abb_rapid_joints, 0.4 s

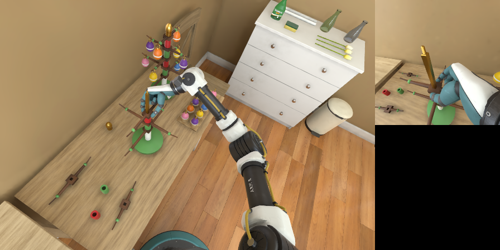R joints 28 61 79 99 -75 6, 505 -457 250, -2 67 -74, 100 1 -1, 18, tips 15 24 125, 15 68 125, 6 45 62, -10 43 56, -22 41 51. Torso joints 339. Base. Camera 240 -88 904, 14 -52 -84, -86 -49 16
MoveAbsJ [27.8,61.4,79.4,98.5,-75.5,6.4], vmax, fine, tool0;
g_MoveTo 17.6;
Set_thumb [14.7,24.0,124.6];
Set_index [14.6,67.9,125.4];
Set_middle [6.5,45.2,62.2];
Set_ring [-10.2,42.7,56.2];
Set_little [-21.8,41.3,51.1];
Set_torso [338.6];
Set_base [0.0,0.0,0.0];

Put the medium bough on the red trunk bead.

MoveAbsJ [27.8,61.4,79.4,98.4,-75.6,6.4], vmax, fine, tool0;
g_MoveTo 21.1;
Set_thumb [14.9,20.6,124.7];
Set_index [14.6,71.3,125.6];
Set_ring [-10.4,43.0,56.0];
Set_little [-21.4,41.3,51.1];
Set_base [0.1,-0.1,0.0];
